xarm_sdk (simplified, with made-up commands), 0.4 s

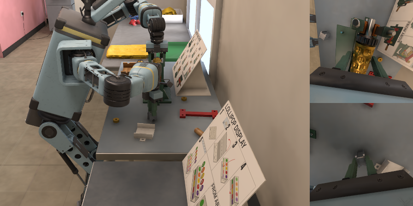R 361 -301 42, 0 0 -100, 35 -94 -1, 24. L 433 -29 178, 0 0 -100, 99 -17 0, 61. Base. Camera 141 -1623 762, 15 88 -45, 98 -17 0
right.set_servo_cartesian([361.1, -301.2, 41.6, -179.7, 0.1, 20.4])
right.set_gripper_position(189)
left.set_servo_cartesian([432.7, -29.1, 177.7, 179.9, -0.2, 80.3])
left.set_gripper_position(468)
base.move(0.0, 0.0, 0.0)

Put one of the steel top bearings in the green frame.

right.set_servo_cartesian([363.0, -293.5, 87.8, -180.1, -0.1, 17.5])
right.set_gripper_position(123)
left.set_servo_cartesian([431.7, -29.3, 209.3, 179.9, -0.3, 80.3])
left.set_gripper_position(344)
